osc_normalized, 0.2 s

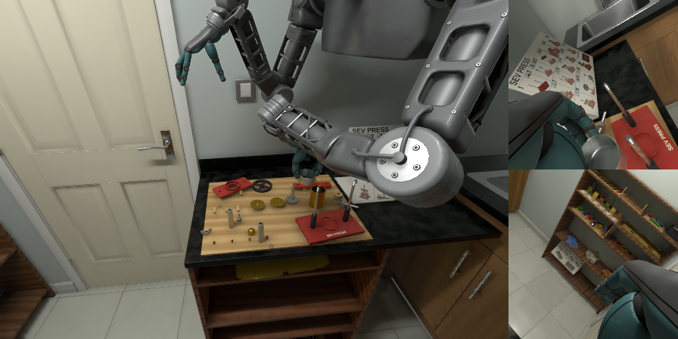R 412 -206 1342, 0 0 -100, 100 0 0, 96, tips 15 -12 123, 21 106 124, 4 106 125, -13 107 122. L 161 0 1080, 2 2 -100, 100 2 2, 48, tips 15 -16 124, 24 -80 125, 6 -79 125, -10 -43 56. Base. Camera 515 525 1465, -28 -81 -51, -94 34 -2

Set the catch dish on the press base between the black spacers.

[0.000, 0.000, 0.000, 0.000, 0.000, 0.000, -1.00, 0.000, 0.000, 0.000, 0.000, 0.000, 0.000, 0.000, 0.000, 0.000, 0.000, 0.000, 0.000, -0.105, 0.050, 0.086, 0.007, -0.009, -0.529, 0.31, 0.000, 0.000, 0.000, 0.000, 0.000, 0.000, 0.000, 0.000, 0.000, 0.000, 0.000, 0.000, 0.000, 0.000, 0.000]
